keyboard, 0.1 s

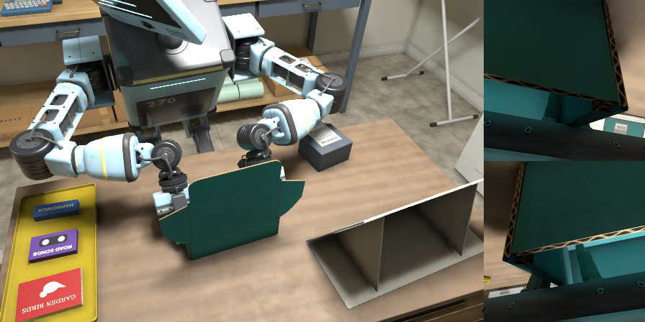R -133 782 561, 20 81 -56, 94 0 35, 34. L 76 789 636, 20 82 -54, 94 1 35, 10. Base. Camera 815, 0 68 73, 100 -1 0

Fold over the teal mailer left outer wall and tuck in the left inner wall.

L> r1 x1
